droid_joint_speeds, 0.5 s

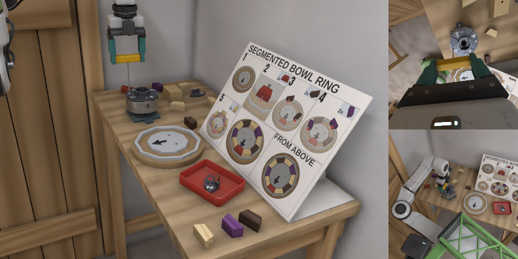R joints -18 103 84 96 -104 -94 85, 714 -253 195, 0 0 -100, 27 -96 0, 75. Torso joints 356. Base. Camera -337 -327 527, 87 -11 -48, -11 -99 4

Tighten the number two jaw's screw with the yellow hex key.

[-0.02, 0.10, 0.10, 0.01, -0.08, 0.11, -2.04, 0.31, 0.000, 0.000, 0.000, 0.000]
